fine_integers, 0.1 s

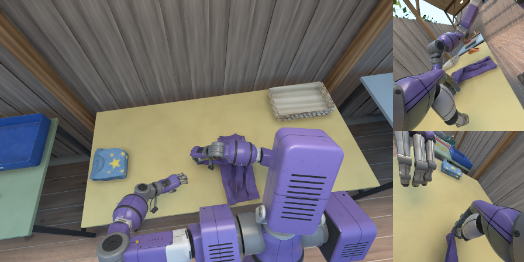R 469 222 846, 0 0 -100, 50 87 0, 0, tips 14 47 124, 22 54 126, 4 45 124, -12 47 122. L 326 329 883, 12 -28 -95, -41 86 -31, 57, tips 15 -11 124, 21 -83 125, 4 -83 125, -12 -83 121. Base. Camera 37 216 1943, 49 0 -87, -11 -99 -6
46905,22161,84625,8087,30317,30,0,1391,4685,12359,2227,5359,12648,385,4500,12434,-1231,4707,12168,32640,32897,88332,-6685,29715,-4731,5695,1475,-1091,12425,2094,-8272,12529,374,-8299,12548,-1222,-8336,12133,0,0,0

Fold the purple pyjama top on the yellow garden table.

46791,21674,85125,8483,30208,29,0,1953,7787,10625,1881,3039,11533,564,3605,11868,-1230,4777,12167,32620,32881,88323,-6673,29719,-4715,5687,1481,-1100,12427,2091,-8289,12530,377,-8306,12546,-1217,-8311,12110,-19,16,1
